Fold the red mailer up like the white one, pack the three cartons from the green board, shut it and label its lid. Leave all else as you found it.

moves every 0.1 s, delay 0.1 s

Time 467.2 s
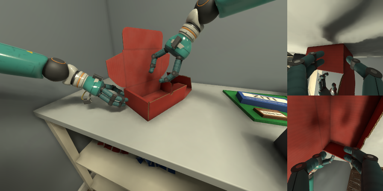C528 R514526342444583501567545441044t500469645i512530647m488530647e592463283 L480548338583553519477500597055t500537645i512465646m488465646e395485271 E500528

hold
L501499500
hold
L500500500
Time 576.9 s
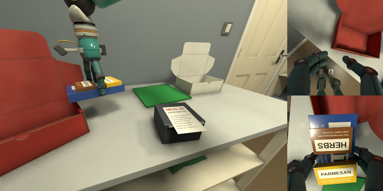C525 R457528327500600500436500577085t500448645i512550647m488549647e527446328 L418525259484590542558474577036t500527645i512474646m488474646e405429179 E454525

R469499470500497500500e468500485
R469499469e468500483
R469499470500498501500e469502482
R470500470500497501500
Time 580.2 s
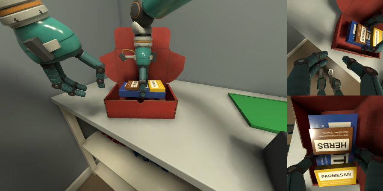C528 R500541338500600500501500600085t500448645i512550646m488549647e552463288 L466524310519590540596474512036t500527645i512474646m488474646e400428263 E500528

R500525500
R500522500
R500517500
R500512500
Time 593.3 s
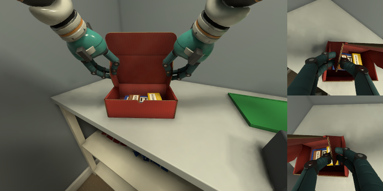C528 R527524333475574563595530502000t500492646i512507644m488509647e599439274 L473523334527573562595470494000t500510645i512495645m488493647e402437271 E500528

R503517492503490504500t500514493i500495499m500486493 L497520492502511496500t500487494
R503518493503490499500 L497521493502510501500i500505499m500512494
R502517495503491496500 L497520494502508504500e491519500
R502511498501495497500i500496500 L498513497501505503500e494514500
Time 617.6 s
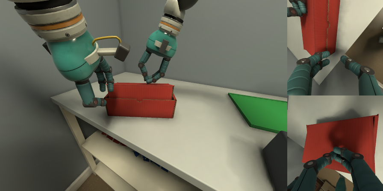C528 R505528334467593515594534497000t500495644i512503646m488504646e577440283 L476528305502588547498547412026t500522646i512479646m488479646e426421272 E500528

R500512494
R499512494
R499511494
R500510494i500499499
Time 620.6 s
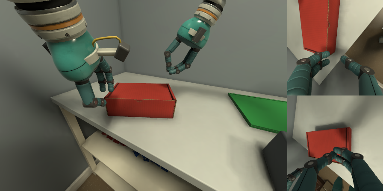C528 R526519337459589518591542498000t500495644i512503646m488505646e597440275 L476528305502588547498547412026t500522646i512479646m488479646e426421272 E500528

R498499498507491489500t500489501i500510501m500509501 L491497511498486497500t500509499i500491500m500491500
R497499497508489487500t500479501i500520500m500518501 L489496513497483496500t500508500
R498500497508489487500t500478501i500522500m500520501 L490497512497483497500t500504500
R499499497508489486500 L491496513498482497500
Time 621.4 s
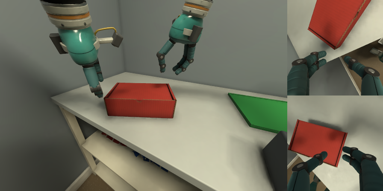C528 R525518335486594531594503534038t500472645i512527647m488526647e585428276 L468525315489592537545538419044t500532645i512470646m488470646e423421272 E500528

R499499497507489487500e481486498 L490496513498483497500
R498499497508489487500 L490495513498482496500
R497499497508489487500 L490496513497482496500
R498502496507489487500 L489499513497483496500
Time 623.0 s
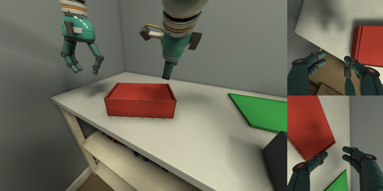C528 R524517331516565575526424560037t500473645i512527647m488526647e560422276 L450519337487599506599513499044t500532645i512470646m488470646e419432277 E500528

R499499497507490488500 L490495512498484497500
R499499498505494493500 L493498508499490498500
hold
hold
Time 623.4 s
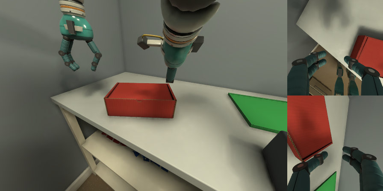C528 R524517330516557581511418556037t500473645i512527647m488526647e557422276 L447518340489599502598510515044t500532645i512470646m488470646e420434278 E500528

R501501500500500500500
hold
hold
hold
B494499496
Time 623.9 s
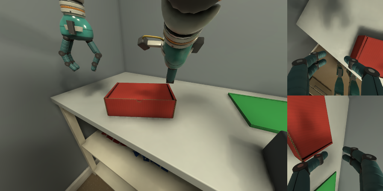C528 R524517330516557581511418556037t500473645i512527647m488526647e556422276 L447518340489599502598510514044t500532645i512470646m488470646e420434278 E500528

B484498490
B472496482
B460494475
R501498497500500500500 L501497496500500500500 B451493469
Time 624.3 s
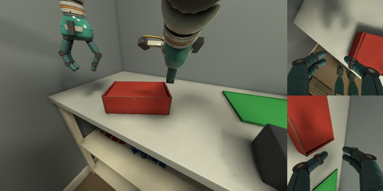C528 R524517330516557580511418556037t500473645i512527647m488526647e558422272 L447518340489599502598510514044t500532645i512470646m488470646e421434275 E500528

B444492465
B439491462
R499500499 B436491460
B435492459
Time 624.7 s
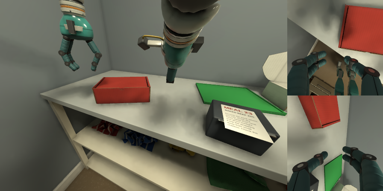C528 R524517331516557580511418556037t500473645i512527647m488526647e558422271 L447518340489599502598511514044t500532645i512470646m488470646e422434275 E500528

B437492460
B441492462
B446493465
B453494470
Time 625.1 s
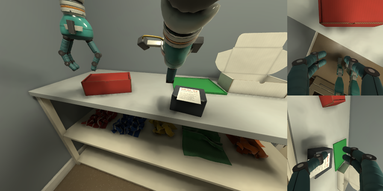C528 R524517331516557580511418556037t500473645i512527647m488526647e558422273 L447517340489599502598511514044t500532645i512470646m488470646e421434276 E500528

B462494477
B473495483
B485498490
hold
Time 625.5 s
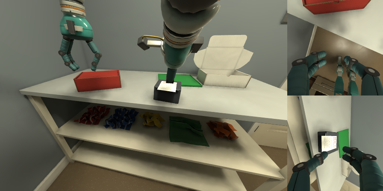C528 R524517331516557581511418556037t500473645i512527647m488526647e556422276 L447517340489599502598511514044t500532645i512470646m488470646e420434278 E500528

hold
hold
hold
hold
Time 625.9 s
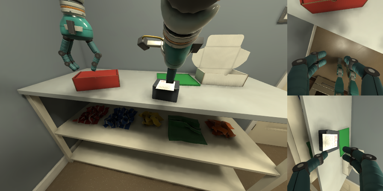C528 R524517331516557580511418556037t500473645i512527647m488526647e557422276 L447518340489599502598510514044t500532645i512470646m488470646e420434277 E500528

hold
hold
hold
hold
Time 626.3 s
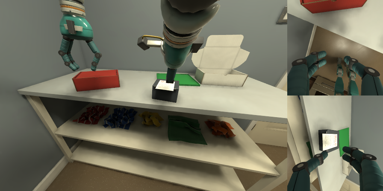C528 R524517331516557580511418556037t500473645i512527647m488526647e557422276 L447518340489599502598510514044t500532645i512470646m488470646e420434278 E500528

hold
R502507496
R504514493500501500500
R503511495
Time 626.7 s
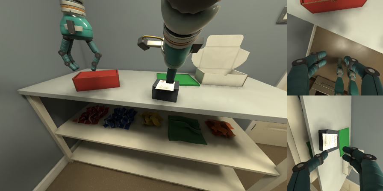C528 R524519329516557580511418556037t500473645i512527647m488526647e556424277 L447517340489599502598510514044t500532645i512470646m488470646e420434278 E500528

hold
hold
hold
R499508504
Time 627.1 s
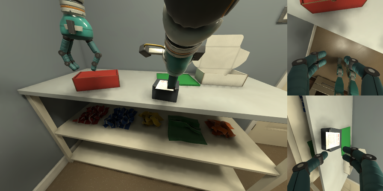C528 R525521329516557580512418556037t500473645i512527647m488526647e556424278 L447517340489599502598510514044t500532645i512470646m488470646e420434278 E500528

R498515508
R498517510500501500500
R498515510
R498516510500501500500
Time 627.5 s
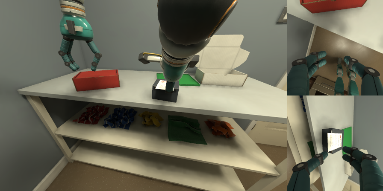C528 R524526332517557580512418556037t500473645i512527647m488526647e554431281 L447518340489599502598510514044t500532645i512470646m488470646e420434278 E500528

R498516510
R498516510
R498515509500501500500
R499510505
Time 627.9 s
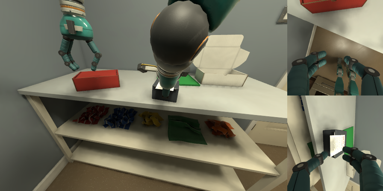C528 R523533336518557580513418556037t500473645i512527647m488526647e552438283 L447518340489599502598510514044t500532645i512470646m488470646e420434278 E500528

hold
hold
hold
R501504505
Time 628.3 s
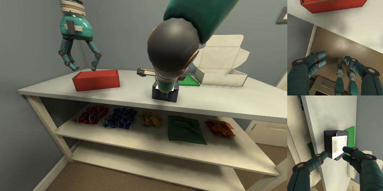C528 R523535337518557580513418556037t500473645i512527647m488526647e552438284 L447517340489599502598510514044t500532645i512470646m488470646e420434278 E500528

R502508509
R502510510e508514505
R502509510e511515506
R503507508
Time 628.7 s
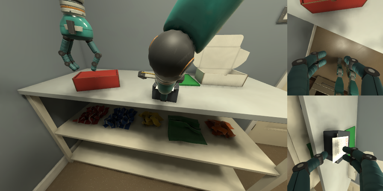C528 R524539341519557580513418556037t500473645i512527647m488526647e554443285 L447517340489599502598510514044t500532645i512470646m488470646e420434278 E500528

R502506506
R501505506
R501506505
R501504503
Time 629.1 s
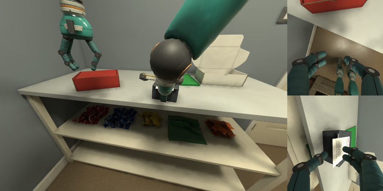C528 R524541344518557580513418556037t500473645i512527647m488526647e555445286 L447517340489599502598510514044t500532645i512470646m488470646e420434278 E500528

hold
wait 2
Rt500505500i500495500m500494500
hold
Ri500495500
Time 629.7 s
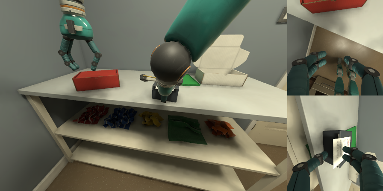C528 R524541344518557580513418556033t500475645i512525647m488524647e555446286 L447517340489599502598510514044t500532645i512470646m488470646e420434278 E500528

Rt500505500i500495500m500494500
Rt500505500i500495500m500494500
Ri500495500m500494500
Rt500505500i500495500m500494500
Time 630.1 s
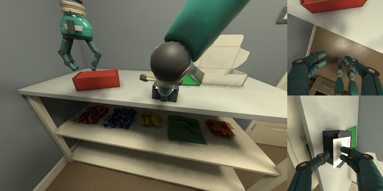C528 R524541344518557580513418556020t500481645i512519647m488517647e555446286 L447517340489599502598510514044t500532645i512470646m488470646e420434278 E500528

Rt500504500i500495500m500494500
Rt500504500i500495500m500494500
Rt500504500i500495500m500494499
Rt500504500i500495500m500499499
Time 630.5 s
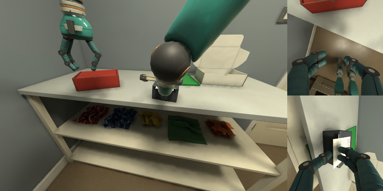C528 R524541344518557580513418556012t500485645i512514647m488512647e555446286 L447517340489599502598510514044t500532645i512470646m488470646e420434278 E500528

Rt500504500i500495500
Rt500504500i500495500
Rt500504500i500500499
Rt500504500i500500499
Rt500505500
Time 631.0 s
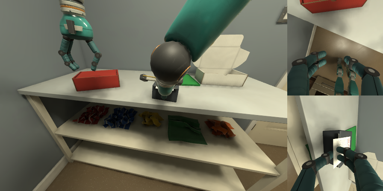C528 R524541344518557580513418556004t500491646i512512647m488513647e555446286 L447517340489599502598510514044t500532645i512470646m488470646e420434278 E500528

Rt500505498i500492498m500495499
Rm500495498
Rm500494498
Rt500504498
Rm500496499
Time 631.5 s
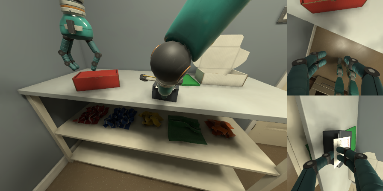C528 R524541344518557580513418556002t500492645i512511647m488511646e555446286 L447517340489599502598510514044t500532645i512470646m488470646e420434278 E500528

hold
Rt500506497i500493498
Rm500496499
Rt500507496i500492497m500495498
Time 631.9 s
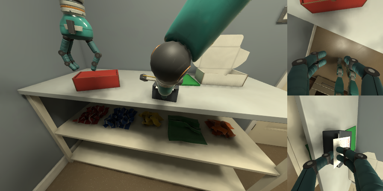C528 R524541344518557580513418555001t500492645i512510647m488511646e555446286 L447517340489599502598510514044t500532645i512470646m488470646e420434278 E500528

Rt500508497i500491497m500494498
Rt500508496i500490496
Rt500509496i500489496m500493497
Rm500492497
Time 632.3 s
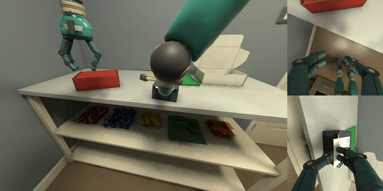C528 R524541344518557580513418555000t500493645i512510647m488510646e555446286 L447517340489599502598510514044t500532645i512470646m488470646e420434278 E500528

Rt500510495i500488495
Ri500487495m500491497
Rt500511494m500490496
R500502500i500486494
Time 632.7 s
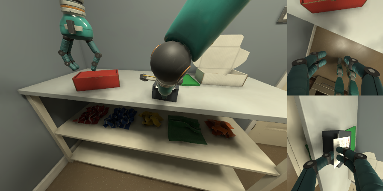C528 R524541344518557580513418555000t500493644i512510647m488510646e555446286 L447517340489599502598510514044t500532645i512470646m488470646e420434278 E500528

R500500500t500512494i500485494m500489496
R500497500
R500494500t500513493i500484493m500489495
R499491499
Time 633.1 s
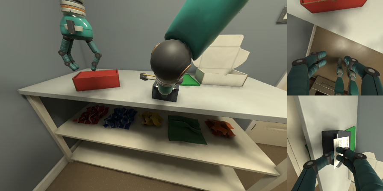C528 R524539344519557580513418555000t500494644i512509647m488509646e555445286 L447517340489599502598510514044t500532645i512470646m488470646e420434278 E500528

R499489497t500514492i500484492m500488494
R498486495
R499483497t500514493i500484492m500487494
R500484498
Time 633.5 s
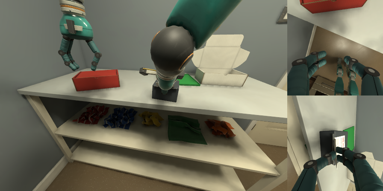C528 R524534343518557580513418556000t500496643i512507646m488508646e556440285 L447517340489599502598510514044t500532645i512470646m488470646e420434278 E500528

R500484497t500515492i500483491m500486493
R499483496
R498479495t500517491i500482491m500484493
R498476493
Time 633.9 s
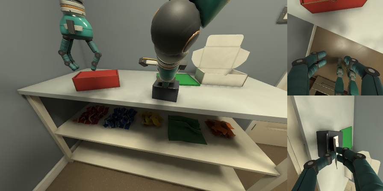C528 R524527342518557580513418556000t500496643i512507646m488508646e558433282 L447517340489599502598510514044t500532645i512470646m488470646e420434278 E500528

R498474492t500518490i500481490m500483492
R498473492t500519489i500480489m500482491
R498473492e502477487
R498473492t500520488i500479488m500481490
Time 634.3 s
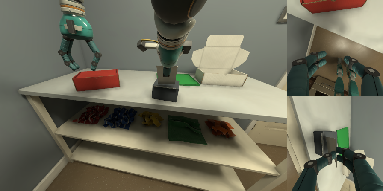C528 R523515338518558580513418556000t500496643i512507646m488508646e560424277 L447517340489599502598510514044t500532645i512470646m488470646e420434278 E500528

R498478494
R499491497t500521487i500478487m500480489
hold
Rt500522486i500477487m500479488
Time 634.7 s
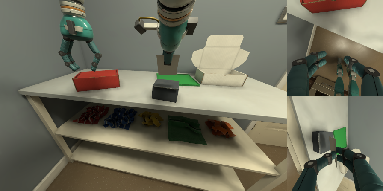C528 R522508336518558580513418556000t500496643i512507646m488508646e561420275 L447518340489599502598510514044t500532645i512470646m488470646e420434278 E500528

R500500500
Rt500523485i500475486m500478488 B503501501
B510504503
Rt500524484i500474485m500477487 B520509505
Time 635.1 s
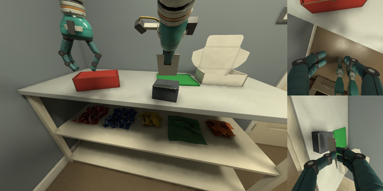C528 R522508336518557580513418556000t500496643i512506646m488508646e560420276 L447517340489599502598510514044t500532645i512470646m488470646e419434279 E500528

R499502503 B531514508
B540518511
B548522514
B554525515
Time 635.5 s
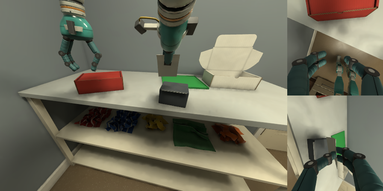C528 R522508336518558580513418556000t500496643i512506646m488508646e559420278 L447518340489599502598511514044t500532645i512470646m488470646e418434280 E500528

B558526516
B559527517
B559527517
B557526516
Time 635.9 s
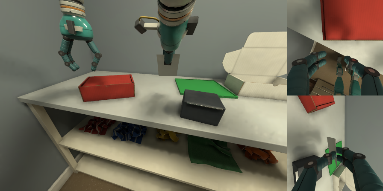C528 R523508336519558580513418556000t500496643i512506646m488508646e559420278 L447518340489599502598510514044t500532645i512470646m488470646e418434280 E500528

B553524515
B546521513
B539518511
B531514508
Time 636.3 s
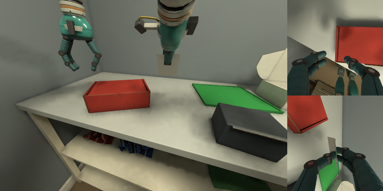C528 R523509336519558579513418556000t500496643i512506646m488508646e561420274 L447518340489599502598510514044t500532645i512470646m488470646e420434277 E500528

B521509506
B509504503
Rt500523485i500474484m500476486
hold
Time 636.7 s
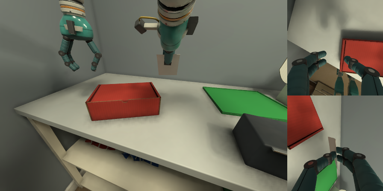C528 R523509336519558579513418556000t500496643i512506646m488508646e561420274 L447518340489599501598510514044t500532645i512470646m488470646e420434277 E500528

hold
hold
hold
hold
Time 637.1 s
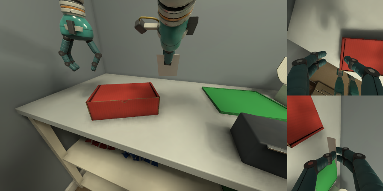C528 R523509336519558580513418556000t500496643i512506646m488508646e561420275 L447518340489599502598510514044t500532645i512470646m488470646e420434278 E500528

hold
hold
hold
R485499503498495500500
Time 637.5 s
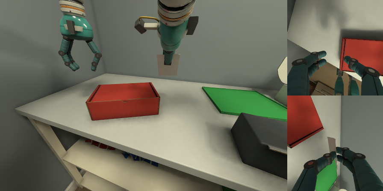C528 R522508336519558580513418556000t500496643i512506646m488508646e561420275 L447518340489599502598510514044t500532645i512470646m488470646e420434278 E500528

R469498506497489500500
R463497507497487500500
R463498507497487500500
R464497507496487500500
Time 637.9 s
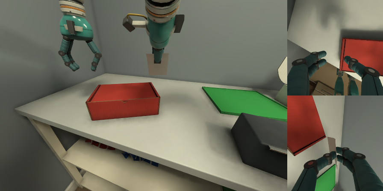C528 R510508338507561579504421561000t500496643i512506646m488508646e557421275 L447518340489599502598510514044t500532645i512470646m488470646e420434278 E500528

R464497507496487500500
R464497507497487500500e488502500
R464498507497487500500t500523486i500473483m500476485
R463497507496487500500
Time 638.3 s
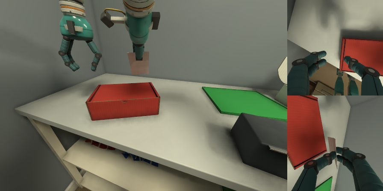C528 R494507341492565575492424565000t500496643i512506646m488508646e552422275 L447518340489599502598511514044t500532645i512470646m488470646e420434278 E500528

R466498507496488500500
R479498504498492501500
L500499500
R500500500
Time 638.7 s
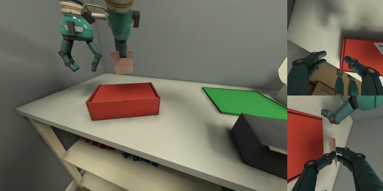C528 R482506343482569571483427566000t500496643i512506646m488507645e549424276 L447518340489599502598510514044t500532645i512470646m488470646e420434278 E500528

hold
R501502500
R503509500500503501500
R504517500500505503500
